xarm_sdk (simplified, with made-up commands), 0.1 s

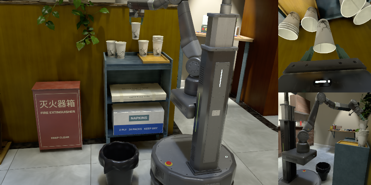R 646 269 1037, 59 -10 -80, 17 99 0, 75. Base. Camera -1381 715 1229, 91 -22 -35, -22 -97 3
arm.set_servo_cartesian([646.2, 268.6, 1036.9, 179.8, 37.1, 170.2])
arm.set_gripper_position(579)
base.move(0.0, 0.0, 0.0)

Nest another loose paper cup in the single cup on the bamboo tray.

arm.set_servo_cartesian([646.1, 268.2, 1037.6, 179.8, 37.1, 169.9])
arm.set_gripper_position(574)
base.move(0.2, -0.2, 0.0)
